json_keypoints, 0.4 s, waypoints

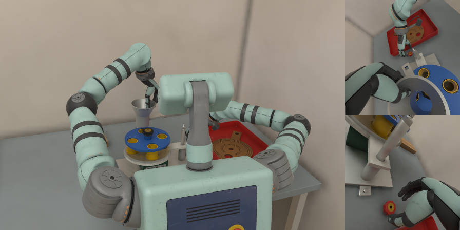R 593 -197 49, -1 0 -100, 66 75 0, 39, tips 13 14 104, 20 65 105, 6 65 105. L 559 16 248, -21 30 -93, -44 82 36, 0, tips 14 -35 103, 21 -44 105, 6 -43 105. Base. Camera -572 301 812, 84 -28 -45, -29 -95 5
{"right": {"points": [593.8, -197.7, 169.1, 573.7, -219.4, 49.1, 612.6, -175.2, 49.1], "thumb": [12.6, 13.7, 104.4], "index": [19.9, 64.9, 105.2], "middle": [5.5, 65.4, 105.4]}, "left": {"points": [584.8, -19.6, 359.6, 554.7, 24.3, 251.6, 563.5, 7.9, 244.3], "thumb": [13.7, -35.3, 103.5], "index": [20.9, -44.4, 105.1], "middle": [5.8, -43.2, 104.8]}, "base": [0.0, 0.0, 0.000]}

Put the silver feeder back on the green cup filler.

{"right": {"points": [593.5, -197.9, 169.8, 573.5, -219.6, 49.8, 612.3, -175.5, 49.8], "thumb": [12.6, 13.5, 104.4], "index": [20.0, 64.9, 105.4], "middle": [5.6, 65.1, 105.3]}, "left": {"points": [566.0, -99.1, 347.3, 542.4, -52.8, 238.7, 548.5, -70.5, 231.7], "thumb": [18.1, -68.2, 82.5], "index": [15.1, -26.2, 95.5], "middle": [2.9, -26.1, 93.2]}, "base": [0.1, -0.1, 0.000]}
